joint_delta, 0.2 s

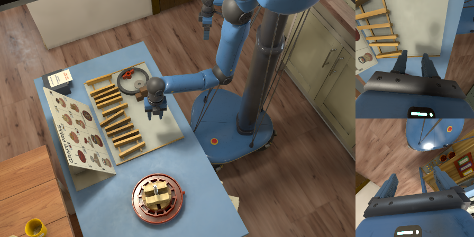R joints 0 -43 132 0 -89 0, 176 -215 889, 0 0 -100, 0 100 0, 94. L joints 27 -2 114 1 -106 76, 394 376 942, 8 3 -100, -97 -22 -9, 39. Torso joints 782. Base. Camera 207 1213 2355, 5 -51 -86, -100 -7 -2

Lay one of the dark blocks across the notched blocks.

L394482500495507434500 B500500500
